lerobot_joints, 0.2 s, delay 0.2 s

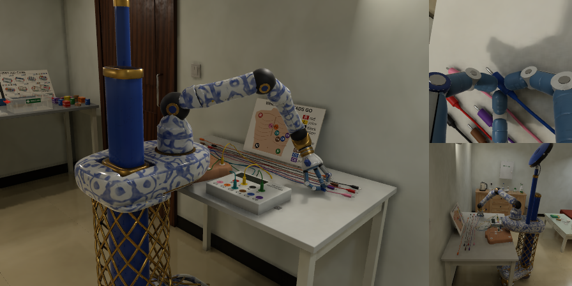R joints 51 66 30 85 -90 54 -53, 495 -414 23, -5 -58 -81, 9 81 -58, 11, tips 0 -12 132, 13 6 133, -13 6 133. Torso joints 590. Base. Camera -837 -1074 614, 69 67 -28, 70 -71 3
{"j1.pos": 50.6, "j2.pos": 66.4, "j3.pos": 29.5, "j4.pos": 84.8, "j5.pos": -89.8, "j6.pos": 53.6, "j7.pos": -53.2, "grip.pos": 8, "thumb_x.pos": 0.0, "thumb_y.pos": -12.4, "thumb_z.pos": 132.2, "index_x.pos": 12.6, "index_y.pos": 6.4, "index_z.pos": 133.3, "middle_x.pos": -12.9, "middle_y.pos": 6.4, "middle_z.pos": 133.1, "t1.pos": 589.9, "forward.pos": 0.0, "left.pos": 0.0, "turn_left.pos": 0.0}

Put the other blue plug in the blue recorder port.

{"j1.pos": 51.3, "j2.pos": 62.7, "j3.pos": 30.2, "j4.pos": 87.5, "j5.pos": -87.9, "j6.pos": 54.3, "j7.pos": -54.4, "grip.pos": 0, "thumb_x.pos": 0.0, "thumb_y.pos": -7.8, "thumb_z.pos": 129.8, "index_x.pos": 5.7, "index_y.pos": 3.4, "index_z.pos": 128.4, "middle_x.pos": -7.7, "middle_y.pos": 4.6, "middle_z.pos": 129.4, "t1.pos": 590.0, "forward.pos": 0.0, "left.pos": 0.1, "turn_left.pos": 0.0}
